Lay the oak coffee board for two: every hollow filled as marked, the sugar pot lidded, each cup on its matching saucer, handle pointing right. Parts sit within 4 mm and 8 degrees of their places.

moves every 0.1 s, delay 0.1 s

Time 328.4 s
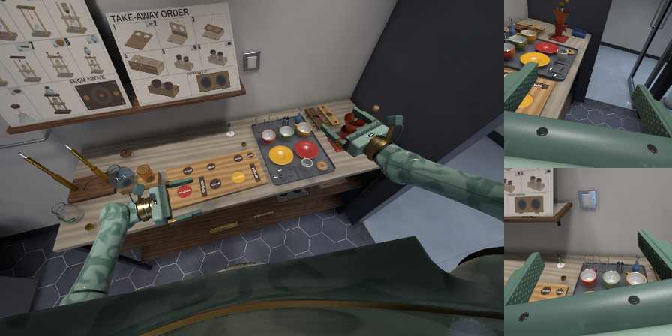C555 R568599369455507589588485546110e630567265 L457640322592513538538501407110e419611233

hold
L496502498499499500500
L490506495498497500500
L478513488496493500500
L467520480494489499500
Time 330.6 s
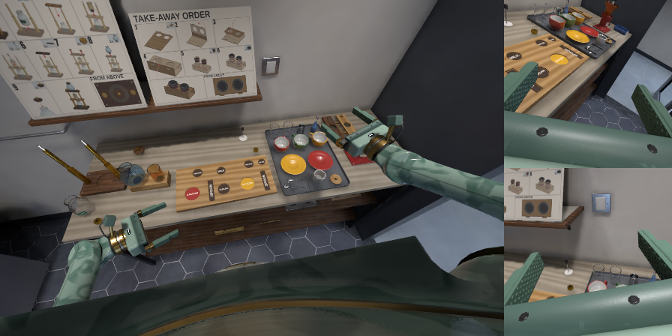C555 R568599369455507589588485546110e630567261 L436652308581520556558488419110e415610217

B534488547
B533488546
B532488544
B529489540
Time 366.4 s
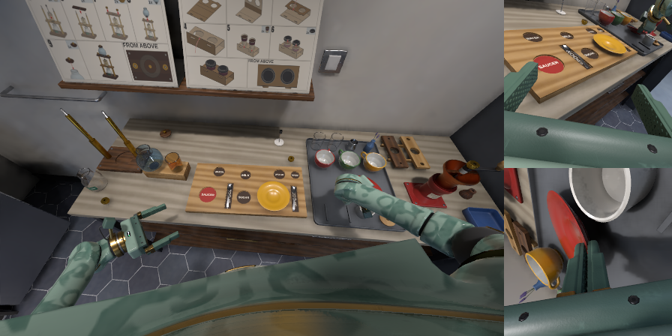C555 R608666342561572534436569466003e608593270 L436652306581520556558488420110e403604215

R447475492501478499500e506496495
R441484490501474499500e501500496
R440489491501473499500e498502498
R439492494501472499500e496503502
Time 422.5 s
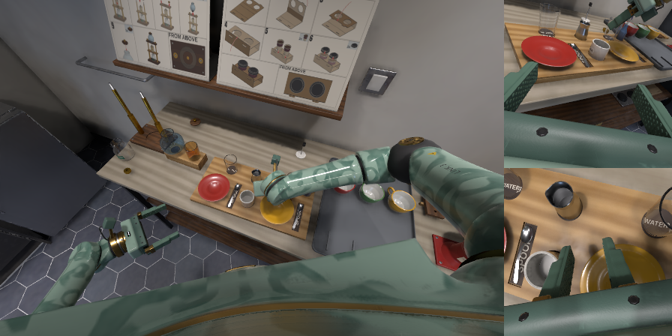C555 R518657339495586551600501508034e585577309 L436652306581520556558488420110e404604215

R556506459499523502500
R557507459500524502500
R557507460502524501500
R556507460503523500500e529501471
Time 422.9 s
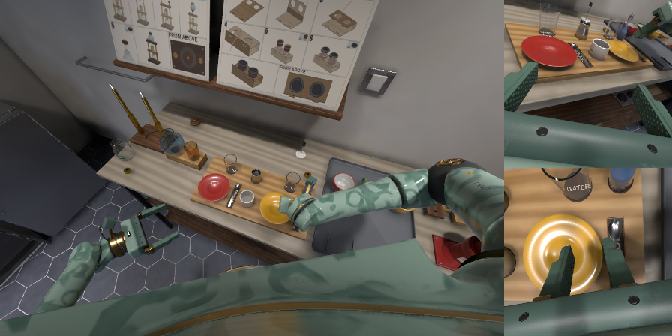C555 R542659322509586549597505475034e601580297 L436652306581520556558488420110e404604215

R558507460504523499500
R557506461504523498500
R558505461504522497500
R559503461504521496500
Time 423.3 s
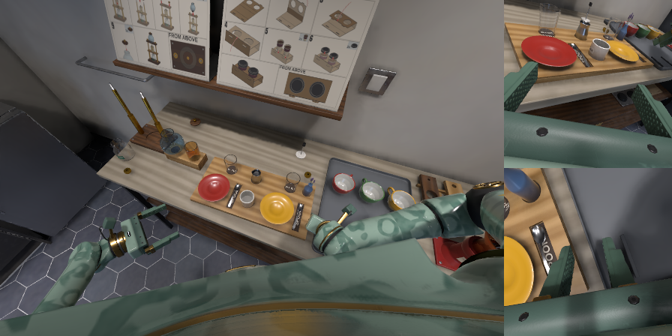C555 R565662306525584548583507445034e613580284 L436653306581520556558488420110e404604215

R560502461503521495500
R560502462502521495500e519486480
R560501462501519495500
R560500463501518494500
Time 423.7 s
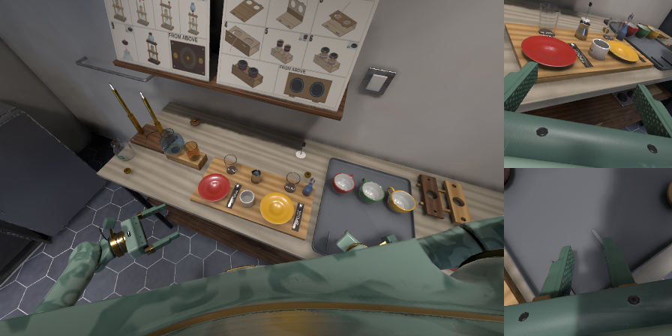C555 R590663290543580542563506423034e622576274 L436653306581520556558489420110e404604215

R554499466500515495500
R547499471500512496500
R534499480499508497500
R520499488499505498500
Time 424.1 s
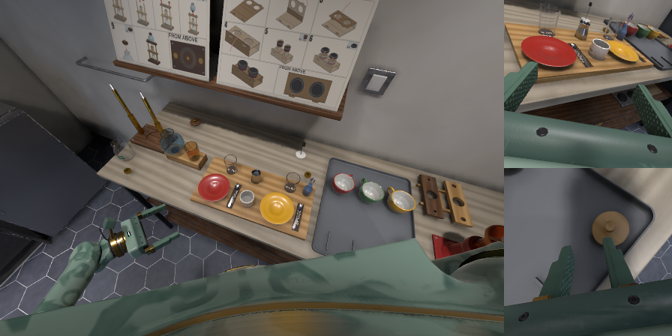C555 R612663276557576532546503411034e629568267 L436653306581520556558489420110e404604216

R509499495
hold
R500500499
hold
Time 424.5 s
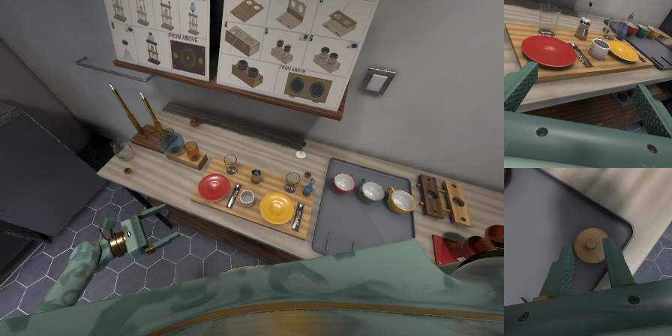C555 R618663273559575529542502409034e630566266 L436653306581520556558488420110e404604215

hold
hold
R502504501
R504510503
R508517504
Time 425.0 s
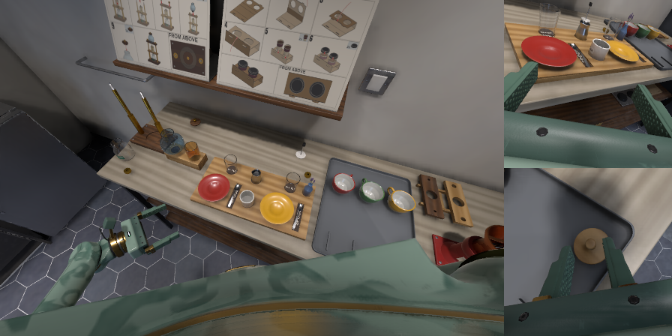C555 R619665273559575528542502409034e630567266 L436653306581520556558488420110e404604215

R511521505
R511520505500500499500
R508516504
R505511502
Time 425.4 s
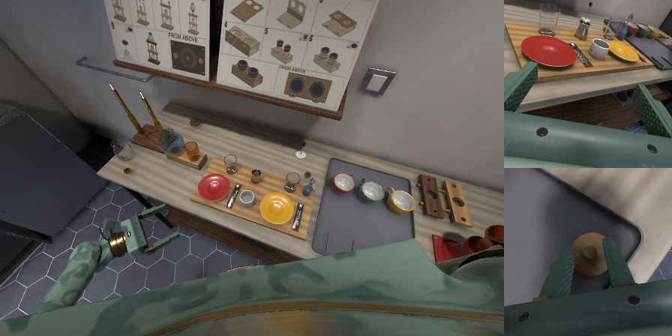C555 R623672275560575529542501409034e628570267 L436653306581520556558488420110e404604215

R503506501
hold
hold
R500500500500500500474
